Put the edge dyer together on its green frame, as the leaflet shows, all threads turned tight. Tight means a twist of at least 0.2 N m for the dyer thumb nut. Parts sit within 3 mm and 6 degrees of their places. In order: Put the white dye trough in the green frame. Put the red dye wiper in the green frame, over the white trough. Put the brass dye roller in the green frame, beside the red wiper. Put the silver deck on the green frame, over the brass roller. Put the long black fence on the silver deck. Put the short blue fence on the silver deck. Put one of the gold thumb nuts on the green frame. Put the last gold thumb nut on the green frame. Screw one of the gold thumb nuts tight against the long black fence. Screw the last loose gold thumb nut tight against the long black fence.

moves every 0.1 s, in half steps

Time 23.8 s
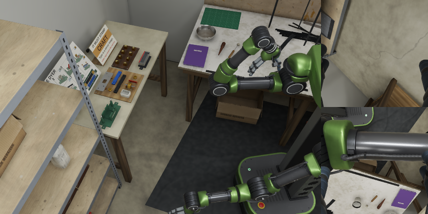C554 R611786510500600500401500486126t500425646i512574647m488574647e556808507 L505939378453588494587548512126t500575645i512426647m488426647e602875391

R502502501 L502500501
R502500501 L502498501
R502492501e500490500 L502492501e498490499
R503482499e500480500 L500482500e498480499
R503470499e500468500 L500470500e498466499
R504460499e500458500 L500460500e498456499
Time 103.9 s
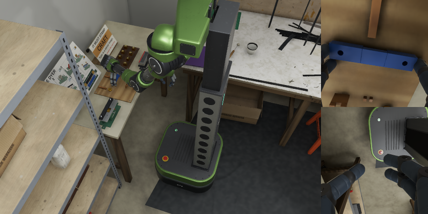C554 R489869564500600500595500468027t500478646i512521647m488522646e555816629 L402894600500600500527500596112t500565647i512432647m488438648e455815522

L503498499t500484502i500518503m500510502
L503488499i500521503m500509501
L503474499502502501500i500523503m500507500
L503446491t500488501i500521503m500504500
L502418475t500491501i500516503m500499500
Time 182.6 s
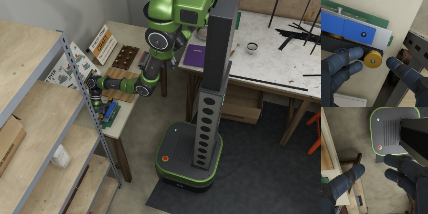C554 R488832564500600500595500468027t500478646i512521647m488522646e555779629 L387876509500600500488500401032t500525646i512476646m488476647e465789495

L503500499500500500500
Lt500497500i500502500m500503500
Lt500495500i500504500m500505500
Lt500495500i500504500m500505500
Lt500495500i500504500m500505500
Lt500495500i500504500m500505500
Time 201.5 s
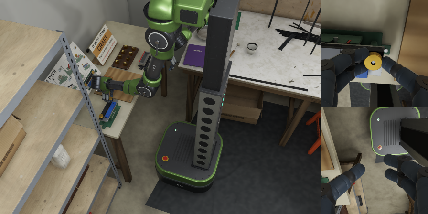C554 R488832564500600500595500468027t500478646i512521647m488522646e555779629 L398876542499600499545501590016t500517644i512484646m488484646e466790494

L503498497501654498500
L504498495501654498500
L504498495501654498500
L504498495499654497500
L502498494498654499500
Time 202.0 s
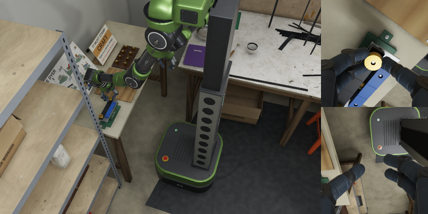C554 R489832564500600500595500468027t500478646i512521647m488522646e555779629 L398876542499600501599501516016t500517644i512484646m488484646e452783504

L502498494498654499500
L501498496498654499500
L501498496498654499500
L499498496498654499500
L499498497499654502500
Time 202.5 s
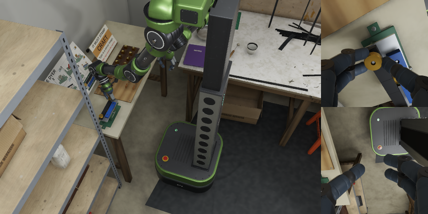C554 R489832564500600500595500468027t500478646i512521647m488522646e555779629 L398877541500600501554501416016t500517644i512484646m488484646e453781510

L499498497499654502500
L499498497499654502500
L499498497497654501500
L500500500497654501500
L500500500499654502500
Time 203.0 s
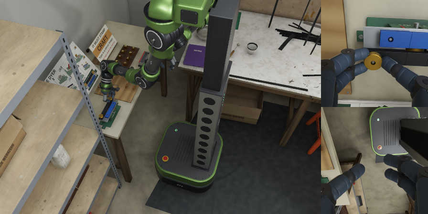C554 R489832564500600500595500468027t500478646i512521647m488522646e555779629 L398877541501600501453501412016t500517644i512484646m488484646e468788503

L500500500499652502500
L502500501501652503500
L502498501501648503500
L502498501501636503500
L502500501501622503500
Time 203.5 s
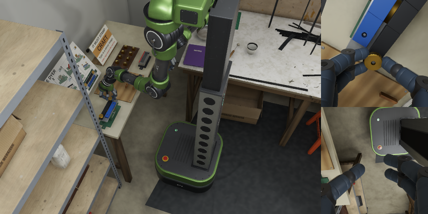C554 R488832564500600500595500468027t500478646i512521647m488522646e555779629 L397877541502600500400502494016t500517644i512484646m488484646e480792492

L502498501502600505500
L502498501502566505500
hold
hold
hold
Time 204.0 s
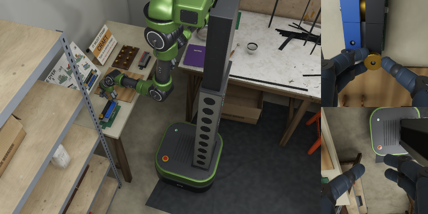C554 R488832564500600500595500468027t500478646i512521647m488522646e555779629 L397877542499600500408500538016t500517644i512484646m488484646e483793489

hold
L502500501500496500500t500488496i500509497m500509497
L503500499501486498500t500495498i500504499m500504499
L503500499501460498500t500501500i500499500m500499500
L503500499500430500500t500502500i500498500m500498500
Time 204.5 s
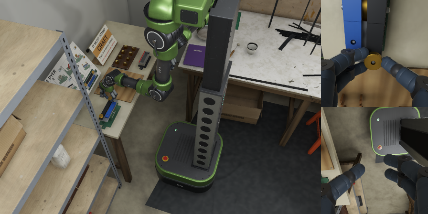C554 R489832564500600500595500468027t500478646i512521647m488522646e555779629 L397876542500600500405500532017t500518645i512483646m488483646e483793489

L503500499500402500500t500503500i500497500m500497500
L503500497497378501500i500497500
L501500496499360502500
L499498496499350502500
L499498497499346502500
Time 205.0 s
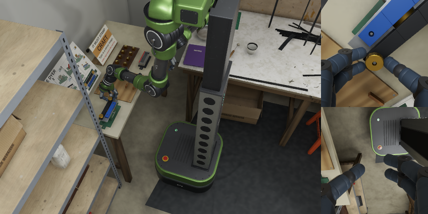C554 R489832564500600500595500468027t500478646i512521647m488522646e555779629 L398877541501600500411501454024t500521645i512480646m488480646e476791496

L501498498497346501500
L503498499498346499500i500499500m500499500
L503498497498346499500t500501500m500498500
L505498498498344499500i500499500
L505498498499344497500i500499500
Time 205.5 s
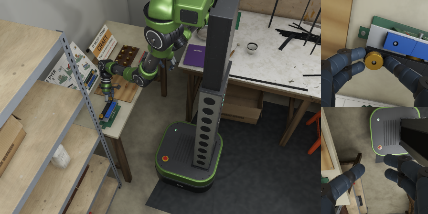C554 R488832564500600500595500468027t500478646i512521647m488522646e555779629 L398877541499600501496501400026t500522645i512479646m488479646e461785508

L506498496499344497500
L506498496501346498500t500501500
L506498496501346498500
L505498498501346498500t500501501
L504498499499346497500
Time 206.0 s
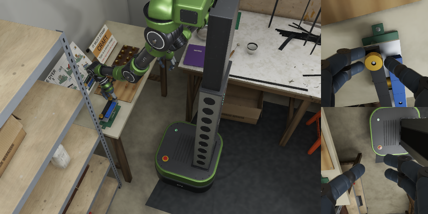C554 R488832564500600500595500468027t500478646i512521647m488522646e555779629 L398877542499600501586501448027t500523645i512478646m488478646e450780509

L504498499501346498500
L504498499501346498500
L503498499501346498500
L503498499501346498500
L503498499502346501500
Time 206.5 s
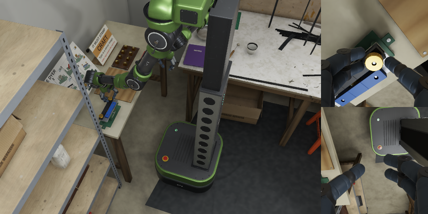C554 R488832564500600500595500468027t500478646i512521647m488522646e555779629 L398877542500600499587501549028t500523646i512478646m488478646e456785500

L504498499502346501500
L504498501502346501500
L502498501502344501500
L503500499502344501500
L501500498501350503500
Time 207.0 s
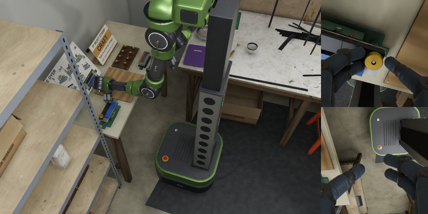C554 R489832564500600500595500468027t500478646i512521647m488522646e555779629 L398877542501600499510501599027t500523646i512478646m488478646e473791491

L500498500501366503500
L500498500501380504500
L499498502501400503500
L499500502501434503500
L501500503501466503500
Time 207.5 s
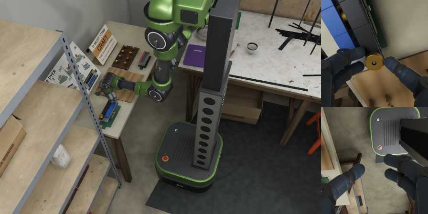C554 R489832564500600500595500468027t500478646i512521647m488522646e555779629 L397876542501600499428501569027t500523646i512478646m488478646e482793489

hold
hold
hold
Lt500498500i500501500m500501500
L503498499500504500500t500494500i500504500m500505500
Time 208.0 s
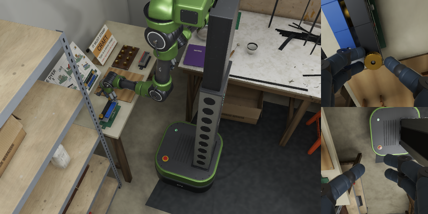C554 R488832564500600500595500468027t500478646i512521647m488522646e555779629 L397876542500600500424500565026t500522646i512479646m488478646e483793488

L503498499500510500500
L503498499502518501500t500494499i500504500
L503500499500544500500t500499499i500504500m500505500
L503500499500572500500i500504500m500501500
L503500499500600500500t500495498i500502499m500502499
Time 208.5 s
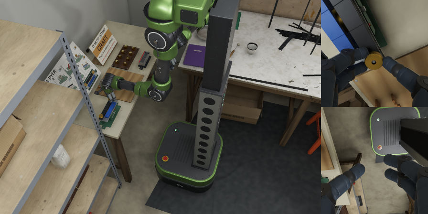C554 R489832564500600500595500468027t500478646i512521647m488522646e555779629 L398876542500600499444501583019t500520645i512483647m488483647e482793489

L503500499500622500500t500488496i500505498m500505498
L504500501502638501500t500482493i500509496m500510496
L504500499503648499500t500482493i500510496m500510496
L504500499503654499500
L505498498503654499500
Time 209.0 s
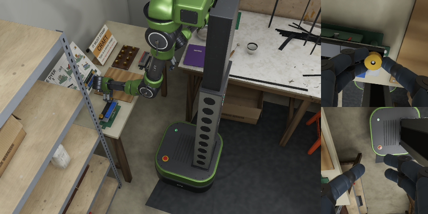C554 R488832564500600500595500468027t500478646i512521647m488522646e555779629 L398877542499600499525501597016t500517645i512484646m488484646e470791493

L503498497501654498500
L503498497501654498500
L503498497499654497500
L504498495499654497500
L504498495498654499500
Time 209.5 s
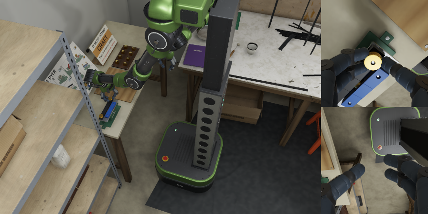C554 R489832564500600500595500468027t500478646i512521647m488522646e555779629 L398877542499600501599501516016t500517645i512484646m488484646e454784502

L502498494498654499500
L501498496498654499500
L501498496498654499500
L501498496498654499500
L499498497497654501500
